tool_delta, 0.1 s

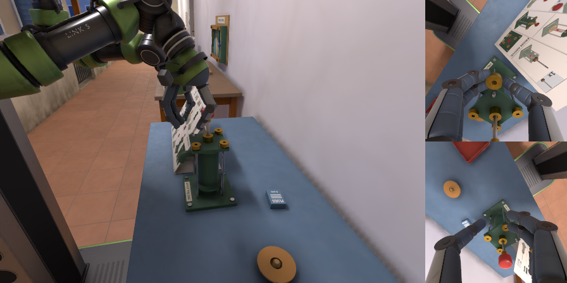R -50 203 453, 0 100 0, -94 0 35, 35, tips 0 -26 144, 12 26 146, -12 26 146. L -102 288 669, 0 100 0, 68 0 73, 18, tips 0 17 143, 12 -18 146, -12 -19 146. Base. Camera 1259, 1 49 87, 100 -1 0

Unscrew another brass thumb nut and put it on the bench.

R430520542500500506505t500496502i500503501m500503501 L566496555500500498485t500481492i500515494m500519493 B500500500
